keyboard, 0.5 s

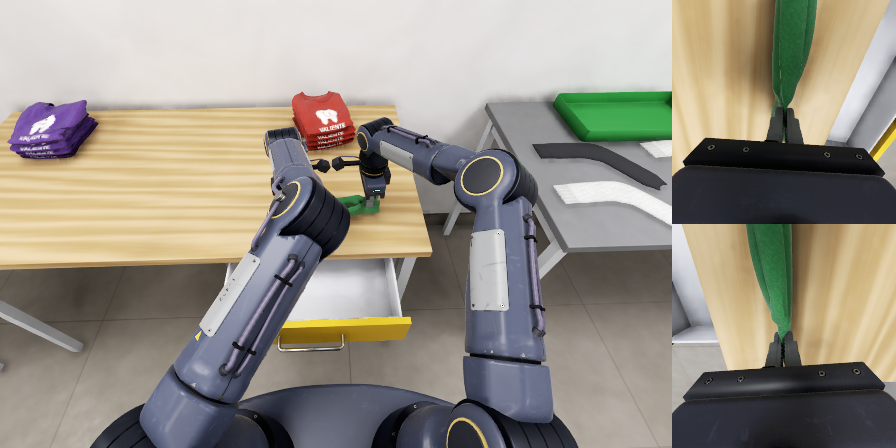R 90 674 602, 0 100 3, -12 -3 99, 3. L -114 673 574, -1 100 3, 12 3 -99, 4. Base. Head -2 52. Camera 1557, 0 79 61, 100 0 0

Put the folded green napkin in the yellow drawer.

R> a7 r19 s20 e1 x2 L> a7 r19 s18 e1
